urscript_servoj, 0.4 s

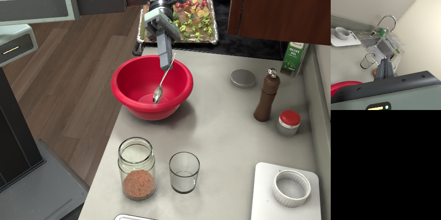R joints -53 112 -73 -94 35, 615 347 272, 73 -62 -30, -18 -59 79, 1. Torso joints 764. Camera 1102 -145 821, -49 49 -72, 71 70 0
servoj([-0.9278, 0.112, -1.2684, -1.6331, 0.6154])
rq_move(252)
set_torso([0.764])

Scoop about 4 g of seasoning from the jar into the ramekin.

servoj([-0.7897, 0.062, -1.2587, -1.5396, 1.1885])
rq_move(255)
